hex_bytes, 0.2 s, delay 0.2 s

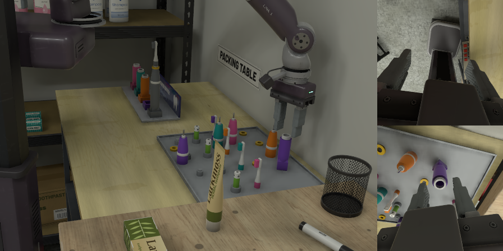R 264 430 1027, 0 100 1, 67 0 -74, 43. L -539 222 1411, 0 100 0, 100 0 -5, 94. Base. Camera 549, 2 39 92, 100 -5 0

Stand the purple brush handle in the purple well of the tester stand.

7FC7FD8AF8008008008BC7FF8047FF800800800000800800800
